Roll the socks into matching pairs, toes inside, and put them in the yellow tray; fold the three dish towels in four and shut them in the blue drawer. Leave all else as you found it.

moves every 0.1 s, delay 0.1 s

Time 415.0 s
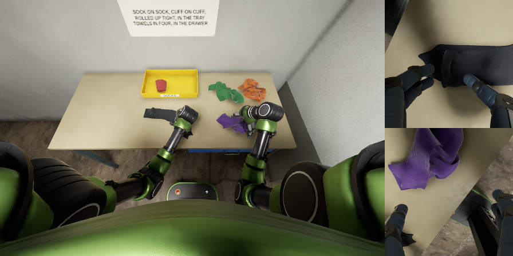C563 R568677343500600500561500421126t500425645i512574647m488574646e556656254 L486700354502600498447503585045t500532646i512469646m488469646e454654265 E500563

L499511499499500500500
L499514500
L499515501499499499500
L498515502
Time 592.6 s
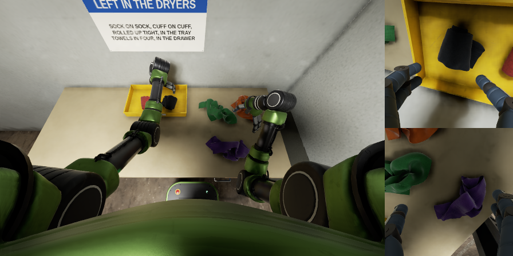C563 R566653343500600500560500420126t500425645i512574647m488574646e557649263 L455671407524595520403524503084t500551645i512450647m488450647e449626311 E500563

R499481499e499475497 L500480499e500474501
hold
L500495498
hold
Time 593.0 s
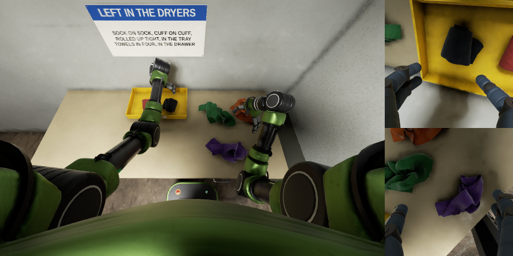C563 R569659341500600500561500421126t500425645i512574647m488574646e561654260 L458677404523595520403524502084t500551645i512450647m488450647e453631307 E500563

R500498499
hold
hold
hold
B499498500
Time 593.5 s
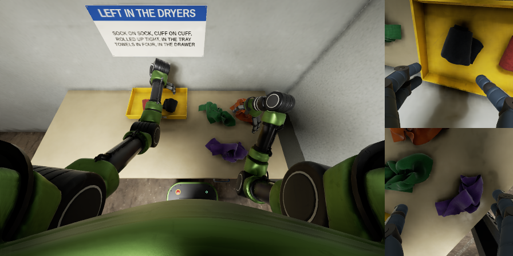C563 R569659341500600500561500421126t500425645i512574647m488574646e560654260 L458677404523595520403524502084t500551645i512450647m488450647e453631307 E500563

B494492500
B487483500
B478472500
L504496496 B471463500
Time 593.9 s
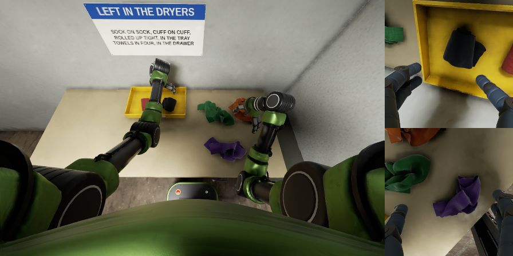C563 R571659341501600500561499421126t500425645i512574647m488574646e562654260 L460679404524595520403524502084t500552645i512450647m488450647e455631307 E500563

B465455500
B462450500
B460447500
B459447499
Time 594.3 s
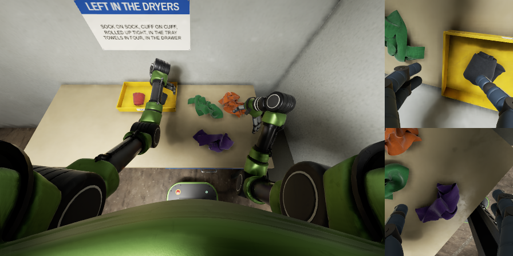C563 R572657341500600500561500421126t500425645i512574647m488574646e560652262 L461675404523595520403524502084t500552645i512450647m488450647e453630309 E500563

B460449499
B463453500
B468459500
B474467500
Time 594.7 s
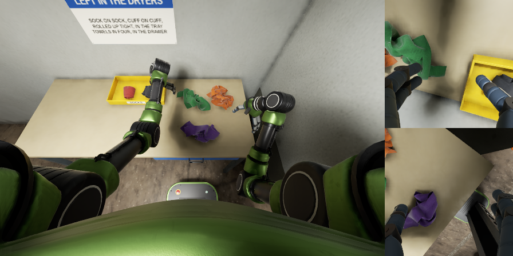C563 R570658341500600500561500421126t500425645i512574647m488574646e559653262 L459676404523595520403523502084t500552645i512450647m488450647e451630309 E500563

B482476500
B490486500
hold
hold
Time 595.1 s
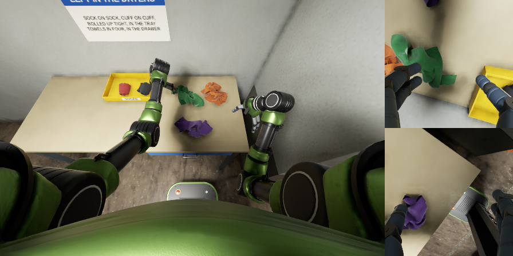C563 R566660343500600500560500420126t500425645i512574647m488574646e556654263 L456678408523595520403523503084t500552645i512450647m488450647e448631311 E500563

hold
hold
hold
hold
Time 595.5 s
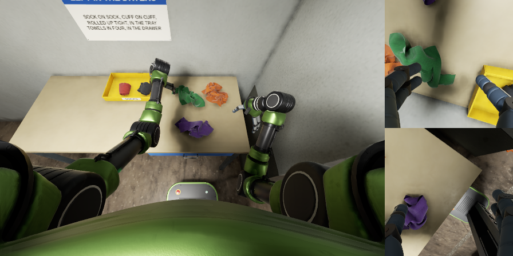C563 R567659340500600500560500420126t500425645i512574647m488574646e558654259 L457678404524595520403524503084t500552645i512450647m488450647e451631306 E500563

hold
hold
hold
hold
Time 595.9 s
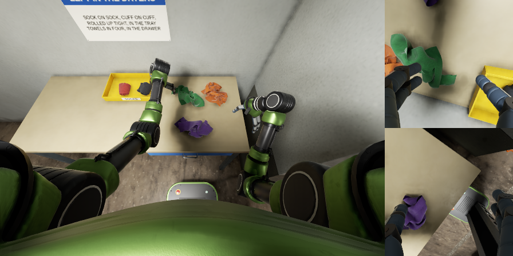C564 R568660341500600500561500421126t500425645i512574647m488574646e559654260 L457678404523595520403523502084t500552645i512450647m488450647e451632307 E500563

hold
hold
hold
R497502501t500504500i500496500m500496500 L503502496500503501500t500496500i500503500m500503500
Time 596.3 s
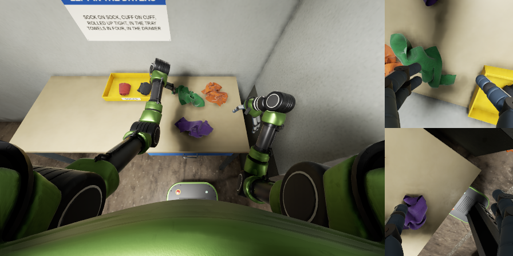C564 R568660341500600500561500421126t500425645i512574647m488574646e560654259 L457678404523595520403524502084t500552645i512450647m488450647e452632307 E500563

R494505503501500501500t500512500i500488500m500488500 L507506493500506501500t500488500i500511500m500511500
R489508506502499501500t500512500i500488500m500488500 L512511487501511502500t500488500i500512500m500512500
R486511507502499502500t500511500i500489500m500489500 L517514483501515502500t500488500i500512500m500512500
R483514508502499502500t500511500i500489500m500489500 L520517478501518503500t500488500i500512500m500512500
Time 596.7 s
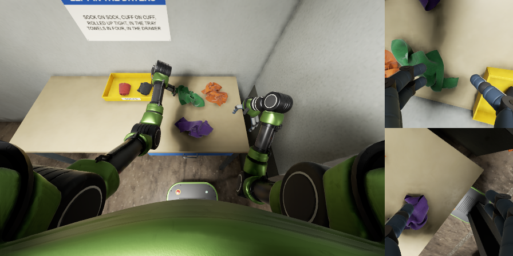C564 R567661342499600501561501421109t500436646i512563647m488562647e559655259 L460680402524595519403522509065t500541645i512459647m488460647e452633305 E500563

R482516509502499503500t500511500i500489500m500489500 L522519476501520504500t500488500i500512500m500512500
R481518509503499503500t500511500i500489500m500489500 L522519474501521504500t500493500i500508500m500507500
R481518509t500511500i500489500m500489500 L522519473502521504500t500493499i500505499m500505499
R480519508503499502500t500511500i500489500m500489500 L521518472502522504500t500497500i500503500m500503500
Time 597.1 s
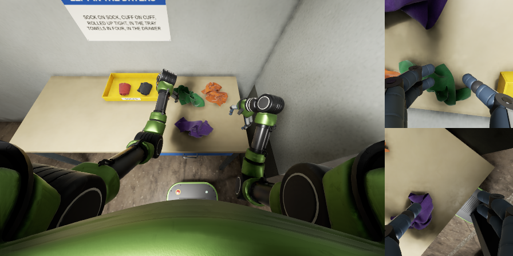C564 R561666345497600503562504422084t500449646i512550647m488550647e558655257 L466686395523596515406518529042t500530646i512471647m488471647e454638298 E500563

R480518507503499502500t500511500i500489500m500488500 L520517471502522505500t500494499i500505499m500505499
R480519506503499502500t500511500i500488500m500488500 L518516471502522505500t500486496i500512497m500512497
R480518506503499502500t500512500i500488500m500488500 L517515470502521506500t500497500i500502500m500502500
R480519505t500512500i500488500m500488500 L516515470502521506500t500503501
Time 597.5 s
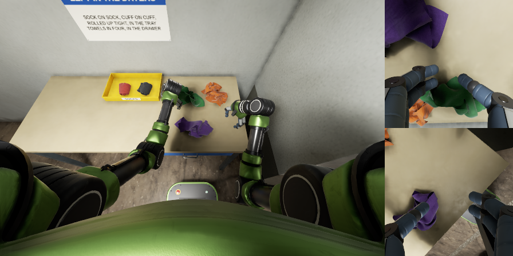C564 R555672348495600505563508423058t500462646i512537647m488537647e557655254 L472692386521597511415513551024t500520643i512478645m488478645e455644288 E500563

R480519504502500502500t500503499i500498499m500498499 L515514470502521506500
R480519503502500502500t500511497i500491498m500491498 L514513470502521506500
R480520503502500502500t500502500i500498500m500499500 L513512470502521506500
R481520502502499502500t500510498i500492499m500492499 L511510470503521507500
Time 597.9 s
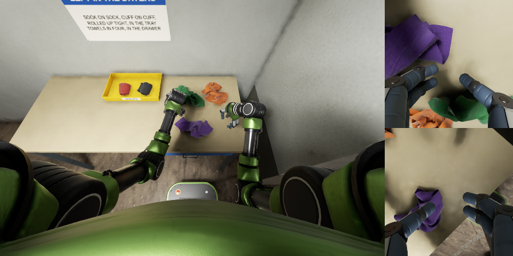C564 R549679350493599507563510423038t500472644i512528646m488528646e556655252 L477696377517598509428506569033t500525645i512475646m488476646e455649279 E500563

R481520502502499502500t500500501i500499501m500499501 L510509470503521507500
R481520501503499502500t500505499i500495499m500495499 L509508470503521507500
R481520500t500497502i500500501m500500501 L508508470503520507500
R481520499t500498501 L507506470503520508500
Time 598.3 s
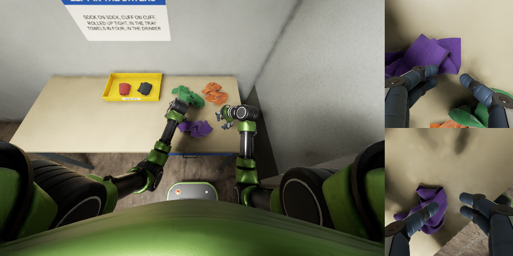C564 R543685351491599509563513424030t500477644i512524646m488524646e555656249 L480699368511599509445499583033t500526645i512475646m488475646e454652269 E500563

R482520498502500501500 L506505470504520508500
R482521498502500501500m500501500 L505503471504520508500
R482520497502500501500 L504503471505520508500
R483520497502500501500 L504501472504519508500
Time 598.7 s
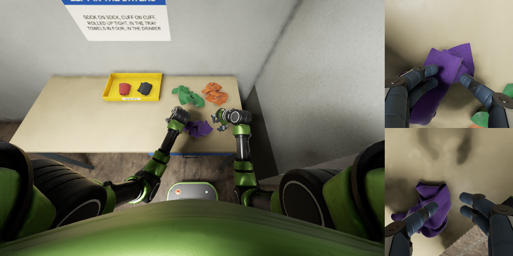C564 R537691351490599511563515424034t500474645i512525647m488525647e555656247 L482701360505599511464491593033t500526645i512475646m488475646e451654259 E500563

R485518496502500501500 L503501474504518507500
R487516496 L503499478504515506500
R490513496 L502499482503512505500
L501499488
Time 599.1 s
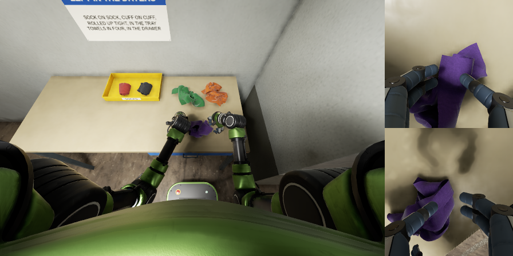C564 R533697350489599513563517424034t500474645i512525647m488525647e555656244 L483701352499599515483485597033t500526645i512475646m488475646e448656251 E500563

R497504498 L500499493501504502500
L500500497
hold
hold
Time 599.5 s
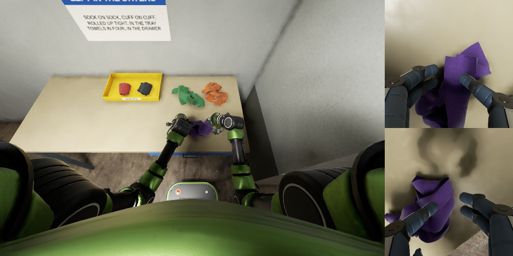C564 R532699350489599513563517424034t500474645i512525647m488525647e555656243 L483701350498599516488483598033t500526645i512475646m488475646e446656248 E500563

hold
L499502500
L499505501
L498510503499500500500
L497513504
L497515505
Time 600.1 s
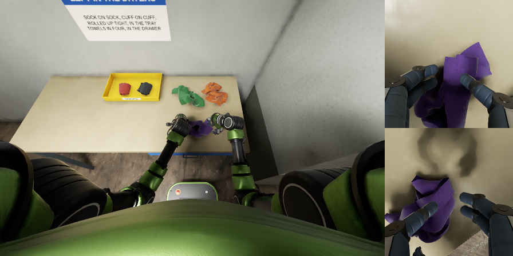C564 R532699350489599513563517424034t500474645i512525647m488525647e555656243 L483702351498599516488484598033t500526645i512475646m488475646e446656248 E500563

L497515505499500499500
L498515504
L498515503499500499500
L499514501499500500500
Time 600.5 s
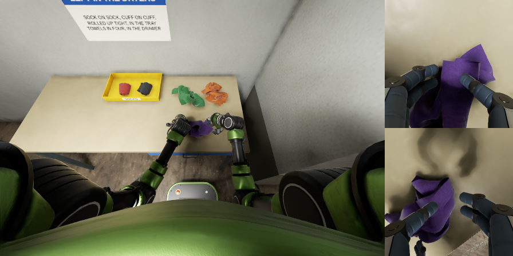C564 R532699350489599513563517424034t500474645i512525647m488525647e555656243 L482707352498599515488485598033t500526645i512475646m488475646e447656249 E500563

L499513500498500500500
L500512500
L500510500
L500509500499500500500
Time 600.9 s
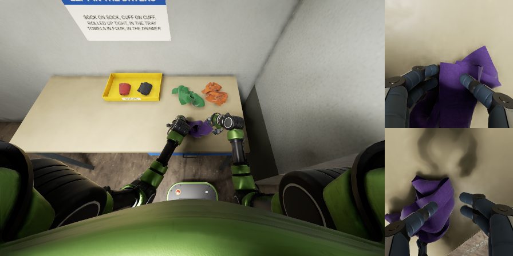C564 R532699350489599513563517424034t500474645i512525647m488525647e555656243 L482712353498599513488487598033t500526645i512475646m488475646e448656250 E500563

hold
L500504499
hold
hold
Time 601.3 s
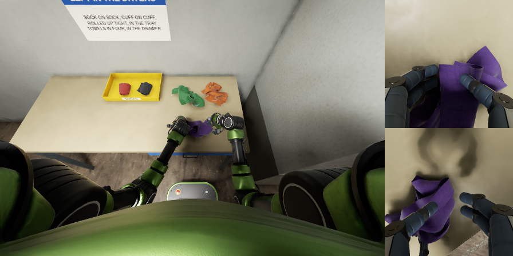C564 R532699350489599513563517424034t500474645i512525647m488525647e555656243 L482714353498599512488488599033t500526645i512475646m488475646e448656251 E500563

hold
L499500500t500496500i500504500m500504500
Li500505500
Lt500496500m500505500
L500499500t500496500i500505500m500505500
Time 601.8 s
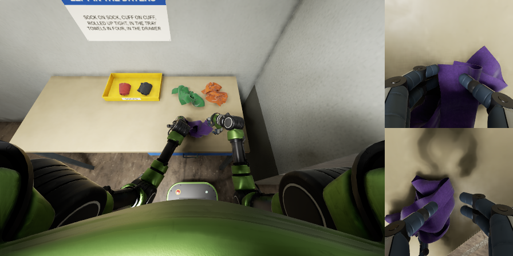C564 R532699350489599513563517424034t500474645i512525647m488525647e555656243 L482714353498599512488488599028t500523645i512478646m488478646e448656251 E500563

L500499500501500500500t500496500i500505500
Lt500496500m500505500
L500500500t500496500i500505500m500505500
Lt500496500i500505500
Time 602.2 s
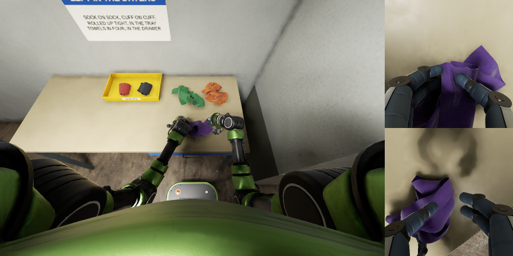C564 R532699350489599513563517424034t500474645i512525647m488525647e555656243 L482714353498599513488487598018t500519645i512483646m488483646e448656251 E500563

L500500500t500496500i500505500m500505500
L499500500501500500500t500495500i500505500m500505500
L499500500t500495500i500505500m500505500
L499500500t500495500i500505500m500505500
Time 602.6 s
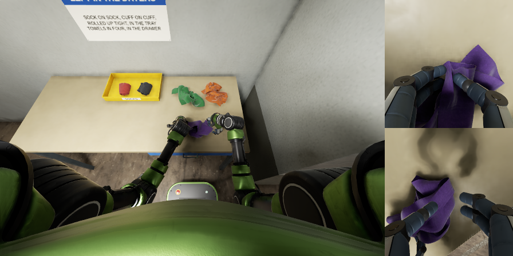C564 R532699350489599513563517424034t500474645i512525647m488525647e555656243 L482714354498599513488487598008t500514645i512489647m488489647e448656251 E500563

Lt500495500i500505500m500505500
L500500500t500495500i500505500m500505500
Lt500495500i500506500m500506500
L500500500t500494500i500506500m500507500
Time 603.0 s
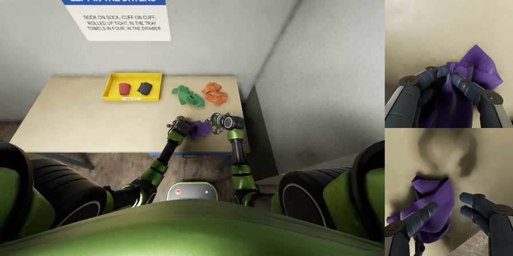C564 R532699350489599513563517424034t500474645i512525647m488525647e555656243 L482714354498599514488486598001t500510646i512493647m488492647e448656251 E500563

Lt500498499i500507499m500508499
Lt500491496i500507497m500508496
Lt500481491i500514493m500515492
Lt500473486i500520490m500521489
Lt500472484i500521488m500523488
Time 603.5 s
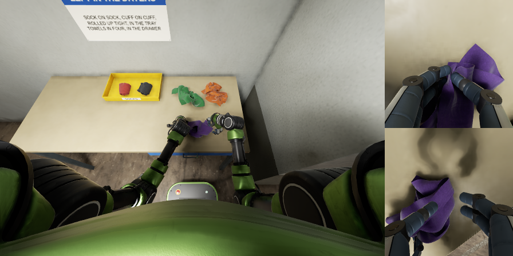C564 R532699350489599513563517424034t500474645i512525647m488525647e555656243 L482714354498599514488486598000t500510647i512495648m488493648e448656251 E500563

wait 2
Lt500472485i500521489
L499498499
L499495498
L499489498
L498483497
L498478497
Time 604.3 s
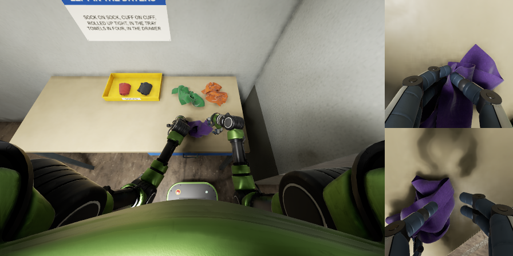C564 R532699350489599513563517424034t500474645i512525647m488525647e555656243 L482713354498599514488486598000t500510647i512495648m488492648e448656251 E500563

L496475496
L496473496
L495472495
L494472495
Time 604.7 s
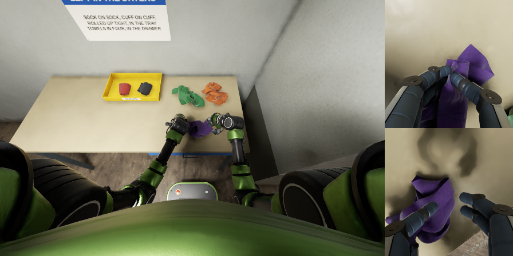C564 R532699350489599513563517424034t500474645i512525647m488525647e555656243 L481706353498599514488486598000t500510647i512495648m488492648e447656250 E500563

L493472494
L492473494
L491473494
L490474493
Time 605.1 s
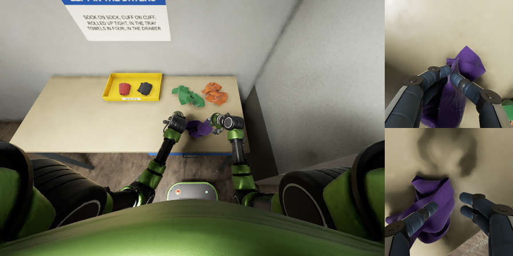C564 R532699350489599513563517424034t500474645i512525647m488525647e555656243 L479698352499599514488486598000t500510647i512495648m488492648e446656248 E500563

L490475493
L490478494
L491482495
L494487496
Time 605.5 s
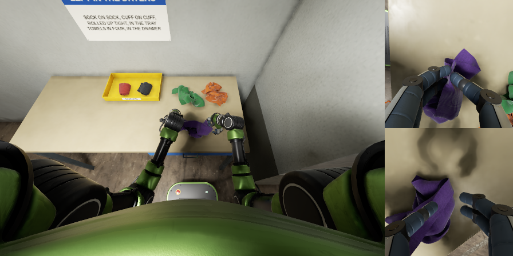C564 R532699350489599513563517424034t500474645i512525647m488525647e555656243 L476690350499599514488486598000t500510647i512495648m488492648e446656247 E500563

hold
hold
hold
hold
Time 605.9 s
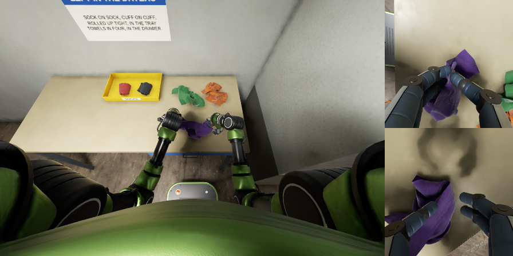C564 R532699350489599513563517424034t500474645i512525647m488525647e555656243 L475687349498599514488486598000t500510647i512495648m488492648e446656247 E500563

hold
L498495498
L497491498
L495486496
L494482495
L493478494
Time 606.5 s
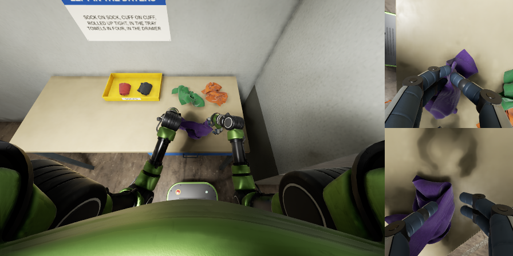C564 R532699350489599513563517424034t500474645i512525647m488525647e555656243 L474685349498599514488486598000t500510647i512495648m488492648e446656247 E500563

L492476494
L491475493
L491474494
L491473493
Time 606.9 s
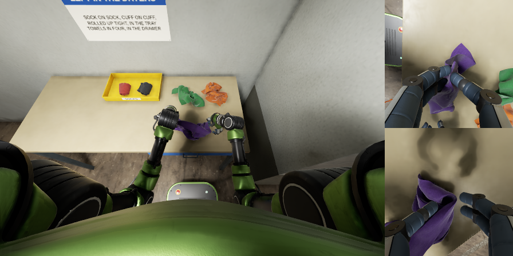C564 R532699350489599513563517424034t500474645i512525647m488525647e555656243 L472679347498599514488486598000t500510647i512495648m488492648e445656247 E500563

L491473493
L492474494
L492476494
L494480495
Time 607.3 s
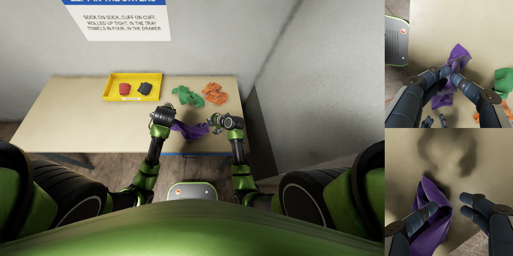C564 R532699350489599513563517424034t500474645i512525647m488525647e555656243 L469671345499599514488486598000t500510647i512495648m488492648e446656247 E500563

L495485495
L497490496
hold
hold
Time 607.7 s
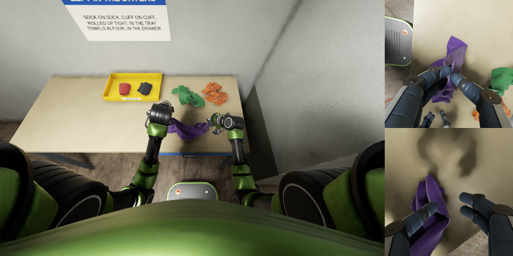C564 R532699350489599513563517424034t500474645i512525647m488525647e555656243 L467665344499599514488486598000t500510647i512495648m488492648e446656248 E500563

hold
hold
hold
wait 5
R500498499 L499498499
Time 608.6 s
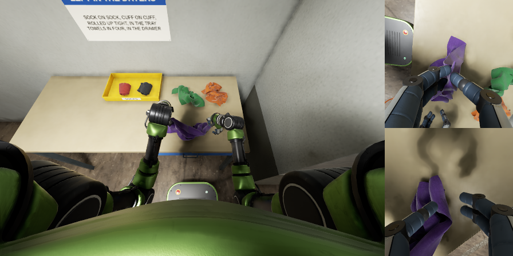C564 R532699350489599513563517424034t500474645i512525647m488525647e555656243 L467665344498599514488486598000t500510647i512495648m488492648e446656249 E500563

R500494499e500494500 L499494499e500494500
R500486499e500487500 L500486499e500487500
R500477499e500479500 L500477499e500478500
R500469499e500474501 L500469499e501473502
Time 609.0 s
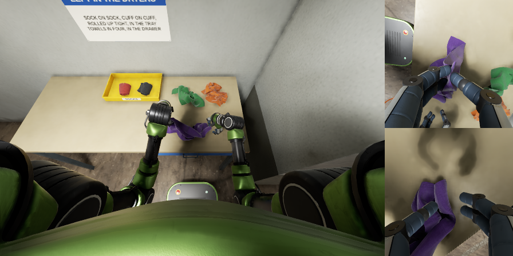C563 R534698351489599513563517425034t500474645i512525647m488525647e558655244 L469664345498599514488486598000t500510647i512495648m488492648e449655249 E500563

R500465499e500471501 L500465499e501471503
R500465499e500470501 L500465499e501470503
R500467499e500470501 L500467499e501470502
R500470500e500470500 L500470499e500470500
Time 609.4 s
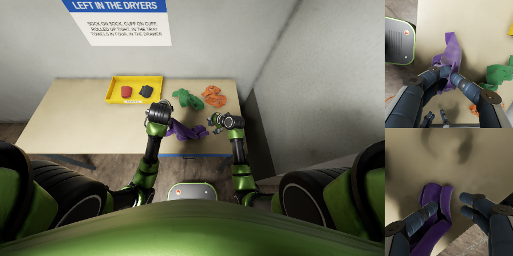C562 R529696354489599513563517424034t500474645i512525647m488525647e553654247 L465662348498599514488486598000t500510647i512495648m488492648e444654253 E500563

R500470500e500470500 L500470499e500470500
R499469499e500470500 L500469499e500470500
R499469499e500470500 L500469499e500470500
R499470499e500470500 L500470499e500470500
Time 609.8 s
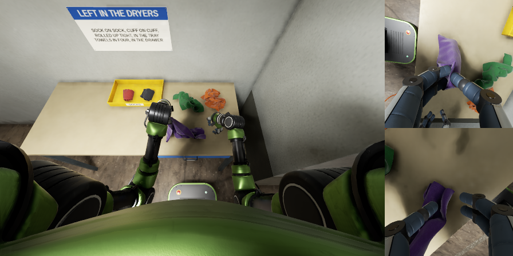C563 R532696352489599513564517425034t500474645i512525647m488525647e556654246 L467662346498599514487486598000t500510647i512495648m488492648e447654251 E500563

R500474499e500470500 L500474499e499470498
R500480499e500474499 L500481499e499475496
hold
hold
